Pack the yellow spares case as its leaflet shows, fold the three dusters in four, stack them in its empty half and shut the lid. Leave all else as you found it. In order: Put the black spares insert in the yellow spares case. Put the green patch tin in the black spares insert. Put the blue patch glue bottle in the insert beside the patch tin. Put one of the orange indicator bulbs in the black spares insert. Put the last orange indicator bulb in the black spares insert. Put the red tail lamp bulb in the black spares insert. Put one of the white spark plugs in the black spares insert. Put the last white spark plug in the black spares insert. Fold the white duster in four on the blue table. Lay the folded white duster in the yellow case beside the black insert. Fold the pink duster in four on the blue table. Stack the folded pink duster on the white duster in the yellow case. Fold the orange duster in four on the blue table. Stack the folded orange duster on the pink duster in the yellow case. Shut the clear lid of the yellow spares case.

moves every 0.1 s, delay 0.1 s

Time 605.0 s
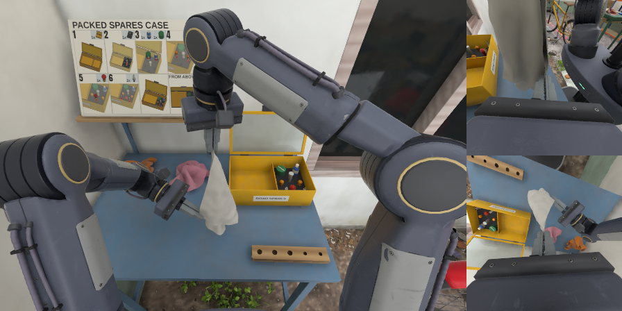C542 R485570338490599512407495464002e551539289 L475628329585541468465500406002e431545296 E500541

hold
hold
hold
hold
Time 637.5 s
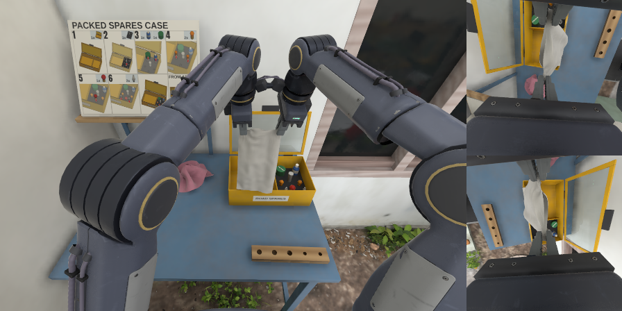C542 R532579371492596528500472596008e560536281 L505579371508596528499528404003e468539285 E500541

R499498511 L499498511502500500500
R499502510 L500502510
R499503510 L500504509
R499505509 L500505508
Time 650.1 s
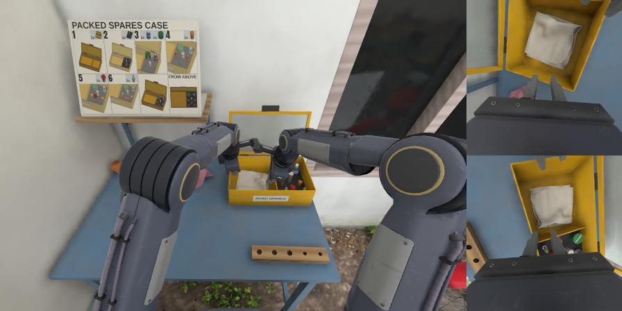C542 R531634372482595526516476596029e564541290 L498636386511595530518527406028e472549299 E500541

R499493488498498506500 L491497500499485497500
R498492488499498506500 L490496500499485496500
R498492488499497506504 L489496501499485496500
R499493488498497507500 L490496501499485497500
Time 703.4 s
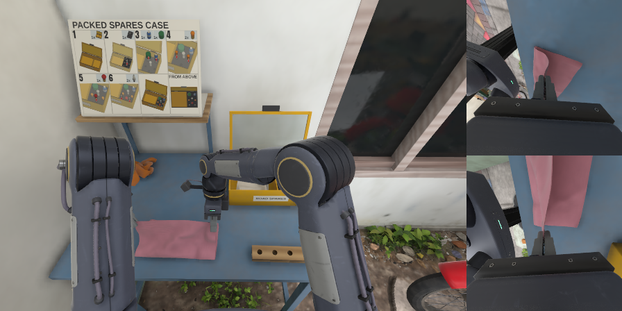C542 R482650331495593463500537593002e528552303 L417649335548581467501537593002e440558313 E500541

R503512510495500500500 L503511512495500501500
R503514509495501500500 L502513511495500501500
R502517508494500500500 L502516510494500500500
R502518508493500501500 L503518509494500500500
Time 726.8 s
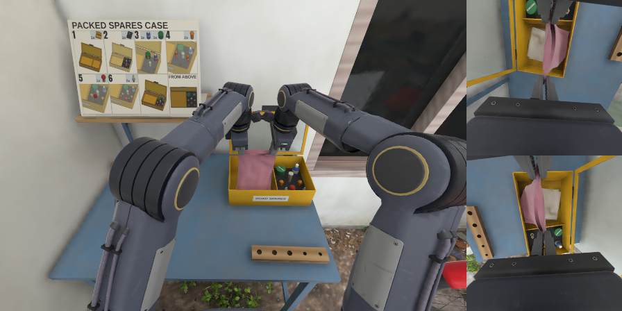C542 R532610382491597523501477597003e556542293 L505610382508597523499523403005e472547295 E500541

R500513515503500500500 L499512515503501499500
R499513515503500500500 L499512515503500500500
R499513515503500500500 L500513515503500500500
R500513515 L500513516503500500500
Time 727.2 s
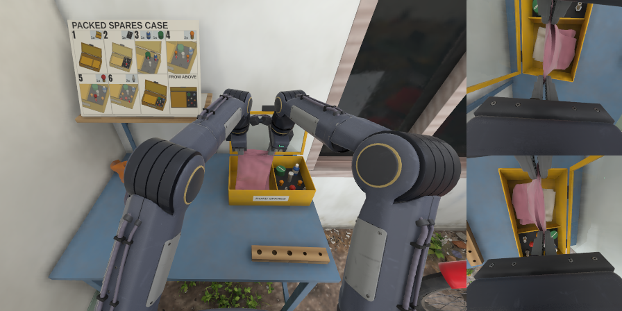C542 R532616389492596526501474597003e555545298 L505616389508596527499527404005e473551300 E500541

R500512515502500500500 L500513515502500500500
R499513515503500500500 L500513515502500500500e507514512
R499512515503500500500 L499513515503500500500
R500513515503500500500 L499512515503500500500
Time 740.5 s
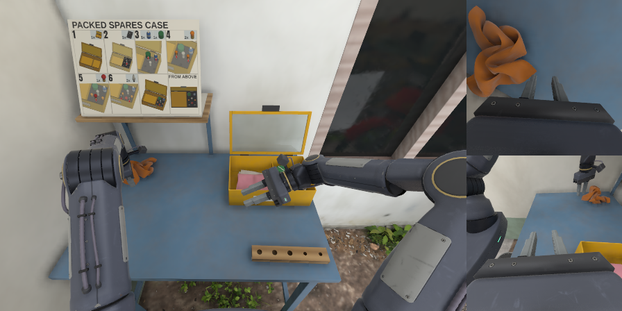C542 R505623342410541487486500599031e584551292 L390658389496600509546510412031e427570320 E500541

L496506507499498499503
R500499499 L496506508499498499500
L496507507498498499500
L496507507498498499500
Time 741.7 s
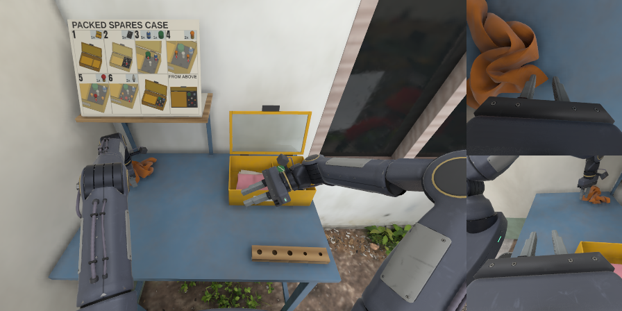C542 R505623342410541487486500599031e584551292 L386667396498600505550505414034e422587326 E500541

L501503499
L501502499
L500502499
L500502498
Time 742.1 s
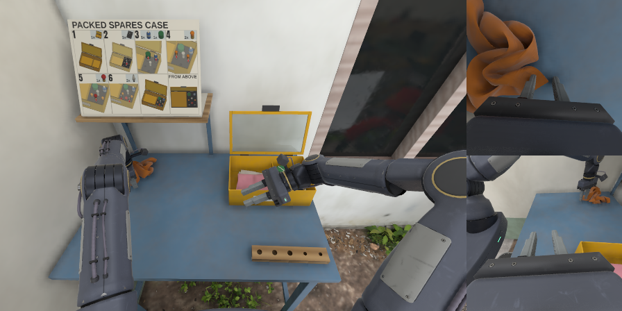C542 R505623342410541487486500599031e584551292 L386669396498600505550505414034e422587326 E500541

hold
L501500499
hold
hold
L500500500500500500494
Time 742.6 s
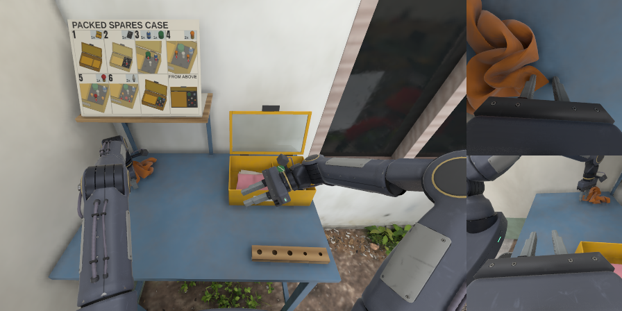C542 R505623342410541487486500599031e584551292 L386669396498600505550505414034e422587326 E500541

L499500501500500500489
L499500502
L499500502500500500484
L499500502
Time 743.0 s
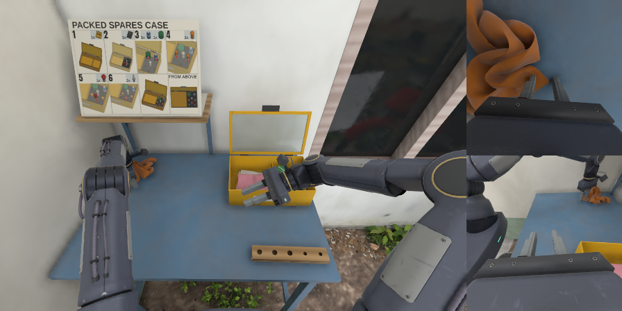C542 R505623342410541487486500599031e584551292 L386670397498600504550505414021e421590327 E500541

L498500501500500500490
L498500502500500500491
L498500503500500500494
hold
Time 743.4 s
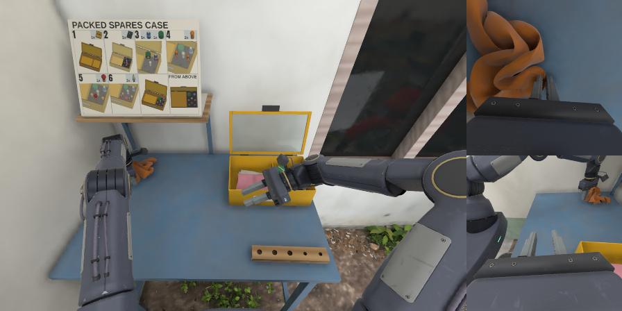C542 R505623342410541487486500599031e584551292 L385669398498600504550505414002e420593327 E500541

hold
hold
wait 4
L502497496
L504493493
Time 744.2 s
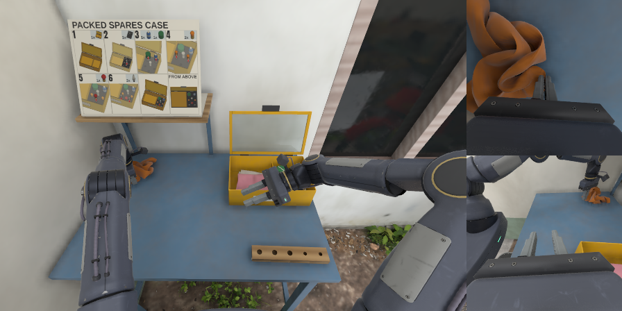C542 R505623342410541487486500599031e584551292 L385669398498600504550505414002e420592327 E500541

L506490492
L507489491501500500500
L507489489502500501500e513476495
L508489488503500502500
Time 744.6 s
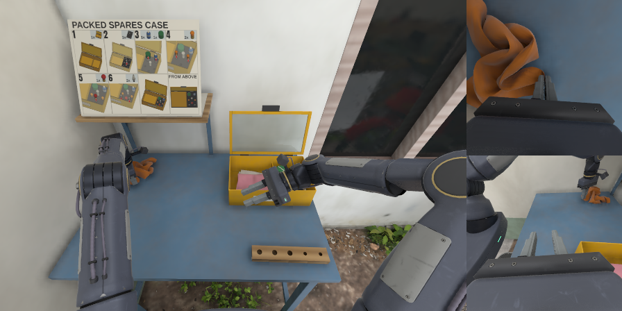C542 R505623342410541487486500599031e584551292 L388665394497600506550506414002e424582325 E500541

L509489486503500502500
L509489486503500502500
L509489486503500502500
L509490487503500502500
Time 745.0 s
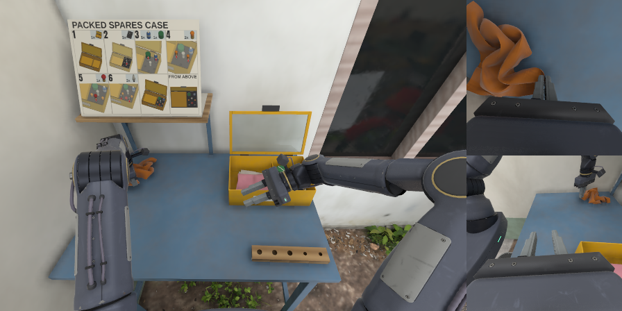C542 R505623342410541487485500599031e584551292 L392661389494599511550512414002e429569320 E500541

L507492490
L504494493501500501500
L501497496
hold
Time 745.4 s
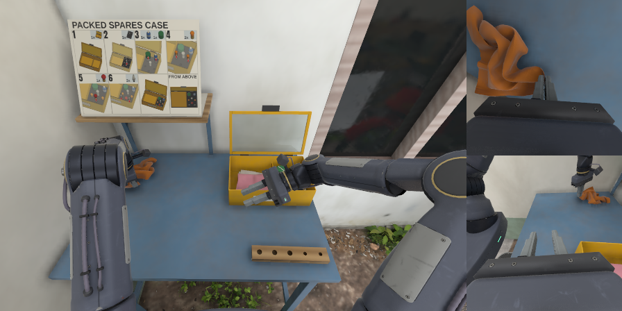C542 R505623342410541487486500599031e584551292 L393659386492599513550515415002e431564317 E500541

L501499499
hold
hold
L503494496501501500500
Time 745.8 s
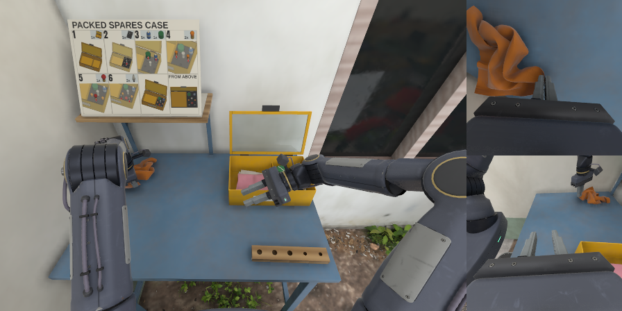C542 R505623342410541487486500599031e584551292 L394659386492599513550515415002e431564317 E500541

L506489493501503499500
L509484490501505499500
L511480488501506499500
L513478487501506499500
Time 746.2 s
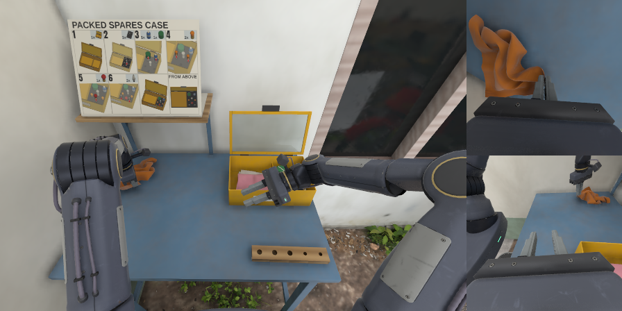C542 R505623342410541487486500599031e584551292 L397652382495599515544516412002e432557311 E500541

L512478486501506499500
L512478486501507499500
L513478487501507498500
L512478487501506498500
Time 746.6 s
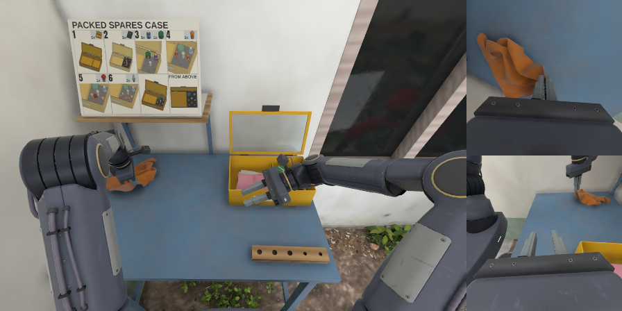C542 R505623342410541487486500599031e584551293 L403643376498599517535517408002e432549302 E500541

L513477487501507499500
L517474486501508500500
L520470485500510502500e508484477
L521468485500511502500e508485477
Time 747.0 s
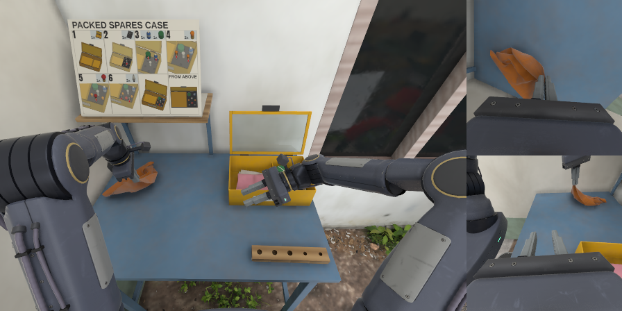C542 R505623342410541487485500599031e584551293 L410631370500598519523518404002e434541292 E500541

L522468485500512502500
L521468485499512502500
L522467485499512502500
L521468486500511502500
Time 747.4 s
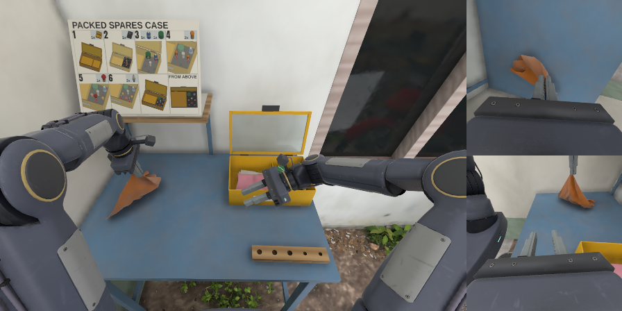C542 R505623342410541487485500599031e584551293 L419617364500598518505518402002e434536280 E500541

L521468486500511502500
L522468485500511502500
L522469486500511502500
L523472486499511502500
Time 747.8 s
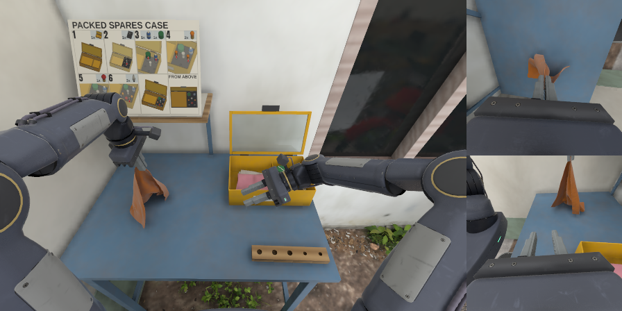C542 R505623342410541487485500599031e584551293 L429603358500598519487519403002e432533270 E500541

L523476487498510502500
L524477487498511501500
L524477487499511501500
L523477487499510501500
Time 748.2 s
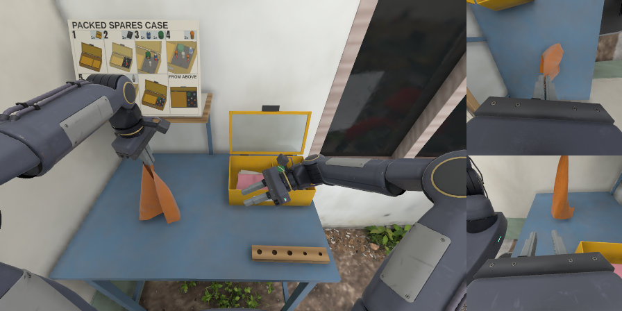C542 R505623342410541487486500599031e584551293 L439593353500599517471516406002e431532265 E500541

L523477487498510502500
L524477487498510502500
L524477487499510501500
L523478487499510501500
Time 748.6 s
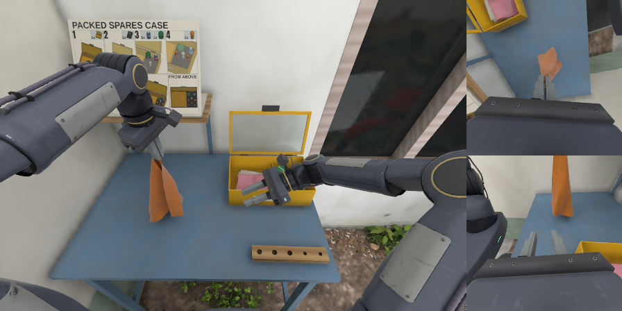C542 R505623342410541487486500599031e584551293 L449583348500599515457513411002e431531263 E500541

L523478487498510502500
L518484490498508501500
L513490493499506500500
L510493494500505500500
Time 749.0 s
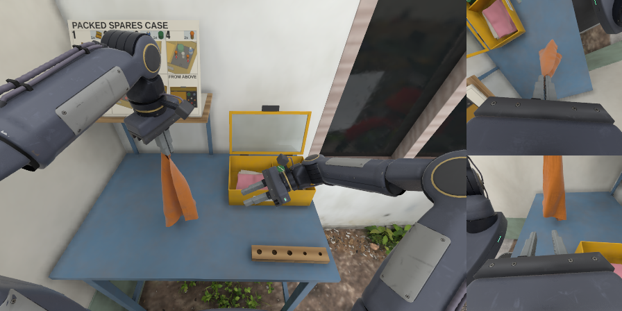C542 R505623342410541487486500599031e584551293 L457576343500599512446511416002e432531263 E500541

L510493494499505501500
L510493494499505501500
L511493494499505500500
L510492493499504500500
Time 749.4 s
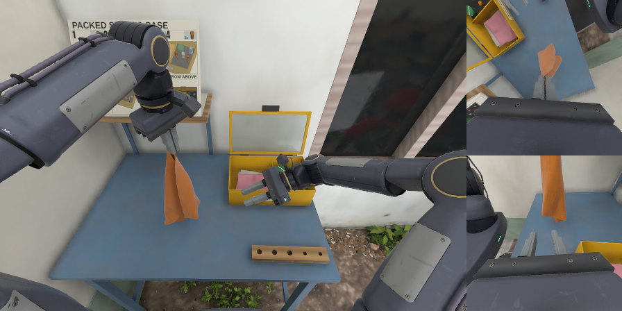C542 R505623342410541487486500599031e584551293 L462573341500599511440509421002e433531263 E500541

L510492494500505501500
L510493494500505501500e507499500
L510493494499504500500
L508494495499503500500
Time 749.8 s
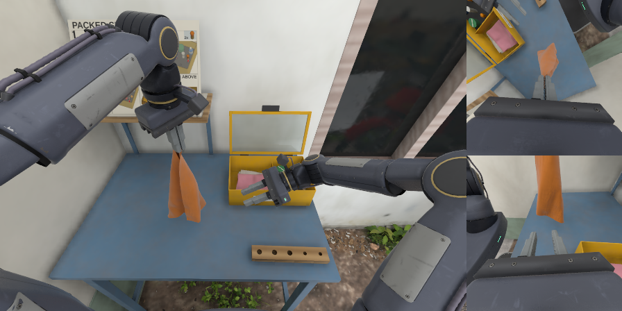C542 R505623342410541487486500599031e584551293 L467570339500599510434508425002e436531263 E500541

L504497496500503500500
L502498498
L500499498500500500500
hold
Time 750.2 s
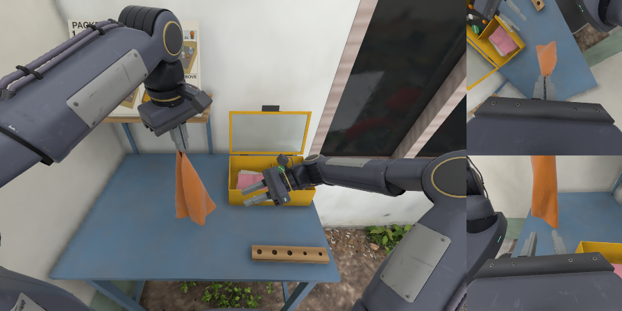C542 R505623342410541487486500599031e584551293 L468569338500599510433508427002e436531263 E500541

hold
hold
hold
hold
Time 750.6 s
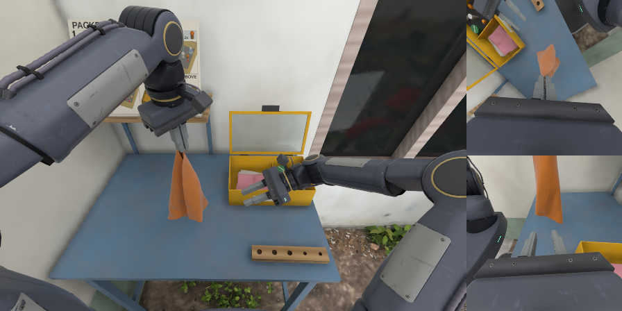C542 R505623342410541487486500599031e584551293 L468569338500599510433508426002e436531263 E500541

L499499499
hold
L499500499
hold
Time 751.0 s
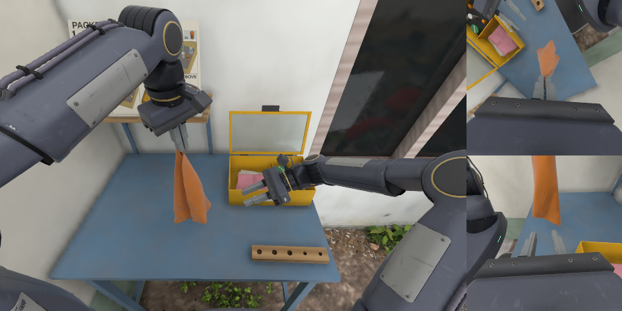C542 R505623342410541487486500599031e584551293 L468569338500599510433508426002e436531263 E500541

hold
hold
hold
hold
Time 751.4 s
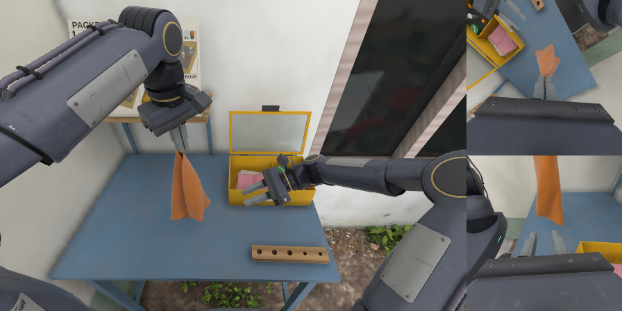C542 R505623342410541487486500599031e584551293 L468569338500599510433508426002e436531263 E500541

hold
hold
hold
hold
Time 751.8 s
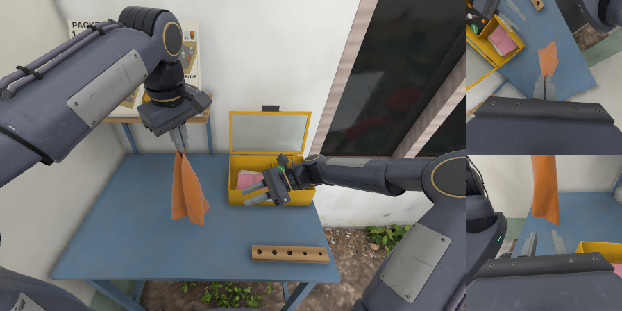C542 R505623342410541487486500599031e584551293 L468569338500599510433508426002e436531263 E500541

hold
hold
hold
hold
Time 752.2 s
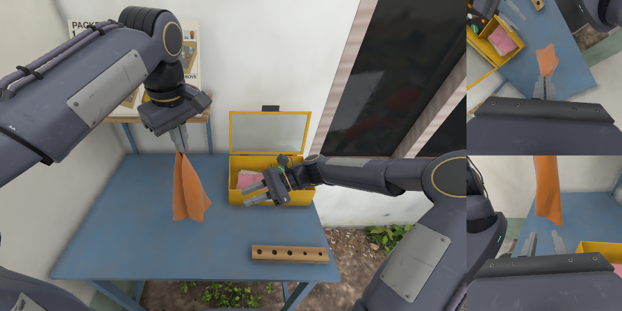C542 R505623342410541487486500599031e584551293 L468569338500599510433508426002e436531263 E500541

hold
hold
hold
hold
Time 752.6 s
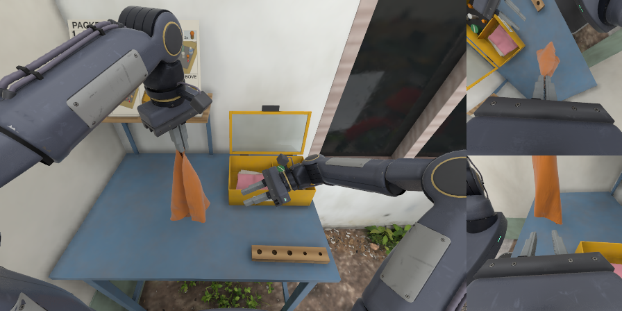C542 R505623342410541487486500599031e584551293 L468569338500599510433508426002e436531263 E500541

hold
hold
hold
hold
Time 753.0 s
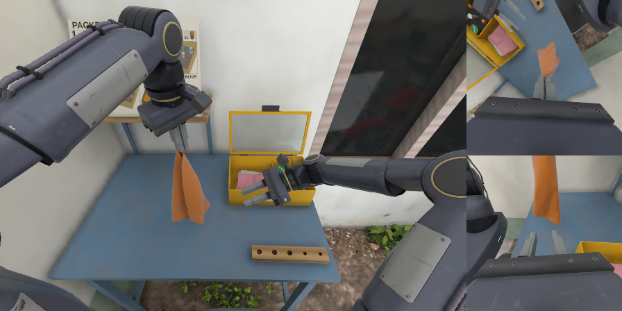C542 R505623342410541487486500599031e584551293 L468569338500599510433508426002e436531263 E500541

hold
hold
hold
hold
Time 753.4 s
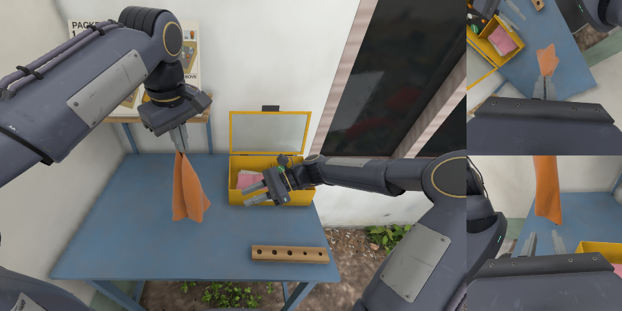C542 R505623342410541487486500599031e584551293 L468569338500599510433508426002e436531263 E500541

hold
hold
hold
hold
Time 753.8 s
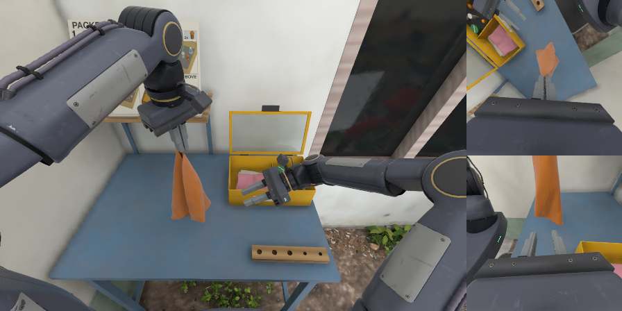C542 R505623342410541487486500599031e584551293 L468569338500599510433508426002e436531263 E500541

hold
hold
hold
hold
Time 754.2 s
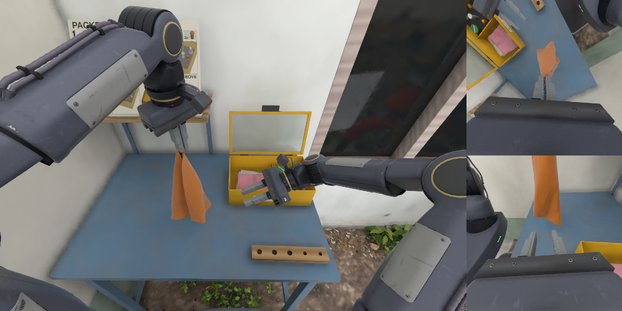C542 R505623342410541487486500599031e584551293 L468569338500599510433508426002e436531263 E500541

hold
hold
hold
hold
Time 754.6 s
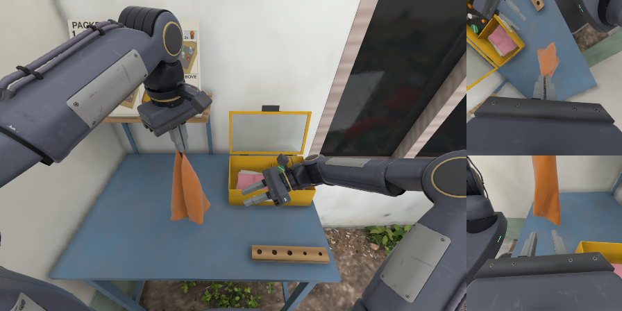C542 R505623342410541487486500599031e584551293 L468569338500599510433508426002e436531263 E500541

hold
hold
hold
hold
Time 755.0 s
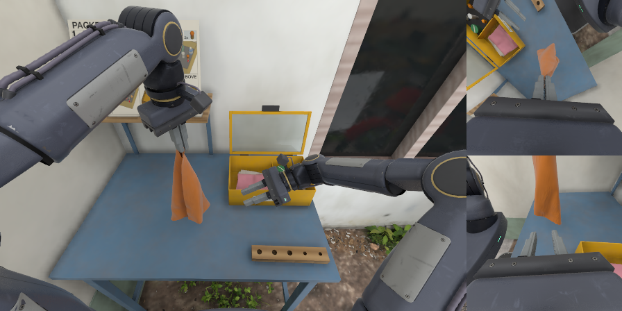C542 R505623342410541487486500599031e584551293 L468569338500599510433508426002e436531263 E500541

hold
hold
hold
hold
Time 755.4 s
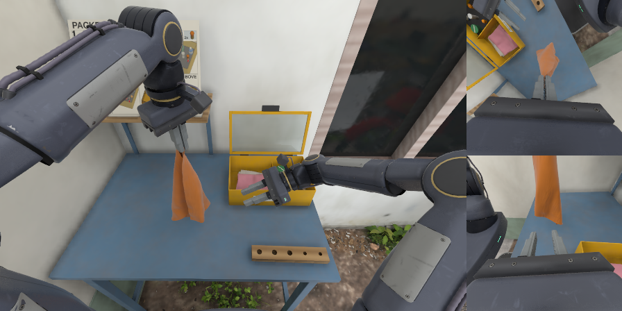C542 R505623342410541487486500599031e584551293 L468569338500599510433508426002e436531263 E500541

hold
hold
hold
hold
L500499499500493499500
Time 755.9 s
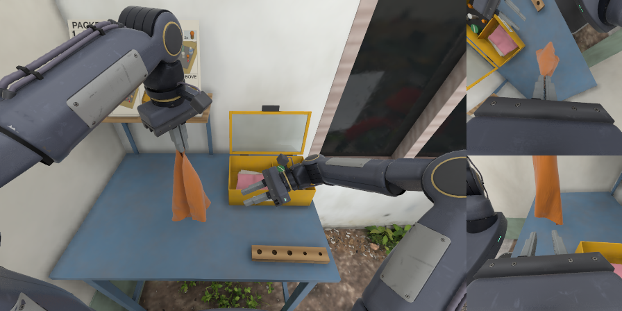C542 R505623342410541487486500599031e584551293 L468569338500599510433508426002e436531263 E500541

L500499499500486499500
L500499498500482498500
L499499498500481498500
L499500499500479498500
